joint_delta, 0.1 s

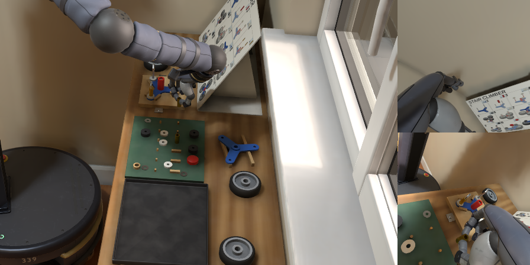R joints 57 52 -86 72 117 -67 -105, 464 -292 823, 0 -1 -100, -34 94 0, 1, tips 18 34 106, 19 56 108, 7 44 67, -10 41 60, -21 40 54. L joints 87 -7 -36 71 26 -115 41, 610 -23 1314, 0 0 -100, -100 0 0, 96, tips 15 12 123, 21 -106 124, 4 -106 125, -13 -107 122, -28 -104 102. Torso joints 784. Camera 111 -1605 1815, 24 74 -63, 97 -24 8

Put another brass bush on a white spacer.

R527462489533482520576499t500501499i501496498m500500500r500500500l500500500
